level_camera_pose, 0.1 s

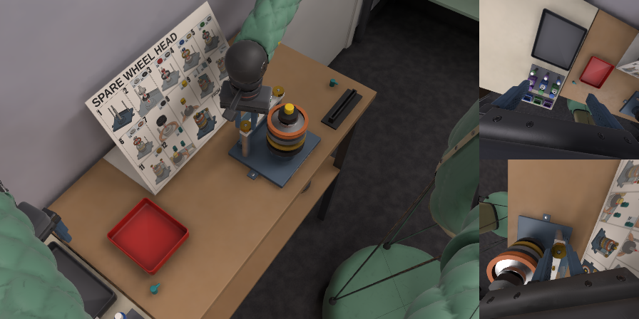R 6 894 673, 0 100 0, -98 0 19, 27. L -331 717 252, 0 100 0, 47 0 88, 110. Camera 1903, -1 84 54, 100 1 0
R501724418500600500402500519027 L417679313500600500547500588110

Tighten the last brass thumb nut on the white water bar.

R501724418500600500420500560000
